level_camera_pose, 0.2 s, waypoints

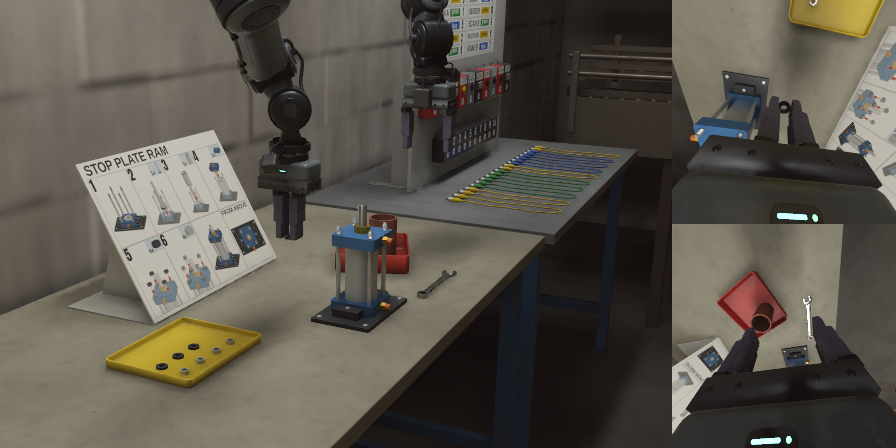R 187 309 1747, 0 100 0, 89 0 -45, 76. L -75 403 1428, 0 100 0, -88 0 47, 16. Base. Camera 564, 0 26 96, 100 -1 0
R547577687500600500589500455076 L481601607500600500412500547016 B500500500

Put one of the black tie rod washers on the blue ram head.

L491592615500600500405500530013
